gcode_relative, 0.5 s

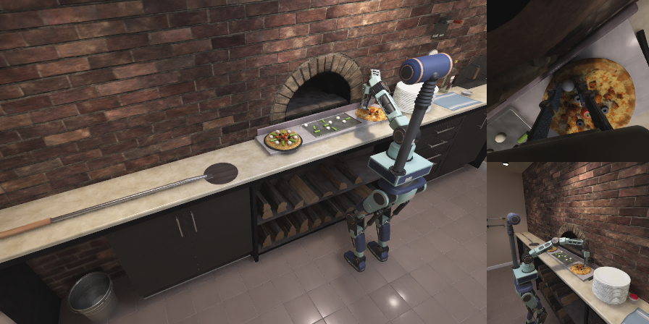R 645 -286 40, 6 0 -100, -33 -94 -2, 34. Base. Camera -863 1353 1030, 75 -28 -60, -38 -92 -5

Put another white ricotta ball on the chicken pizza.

G91 G1 X-4.7 Y46.7 Z44.1 A-0.1 B0.6 C0.0 S40.8
